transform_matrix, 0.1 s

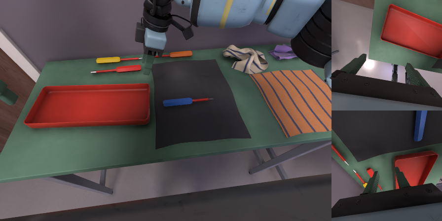R 592 7 77, -1 30 -96, -100 -1 1, 44. L 415 311 174, 0 0 -100, 0 -100 0, 110. Base. Head -7 56. Camera 214 -9 380, 55 -7 -83, -12 -99 0
right matrix: 0.004 -1.000 -0.013 0.592 -0.955 -0.007 0.296 0.007 -0.296 0.011 -0.955 0.077; gripper: 0.044
left matrix: 1.000 0.000 0.000 0.415 0.000 -1.000 0.001 0.311 0.000 -0.001 -1.000 0.174; gripper: 0.110
base: 0.000 0.000 0.000
head: -0.121 0.979

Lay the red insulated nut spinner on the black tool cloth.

right matrix: 0.006 -1.000 -0.005 0.628 -0.932 -0.008 0.361 0.025 -0.362 0.002 -0.932 0.073; gripper: 0.046
left matrix: 1.000 0.001 0.000 0.415 0.001 -1.000 0.000 0.311 0.000 0.000 -1.000 0.174
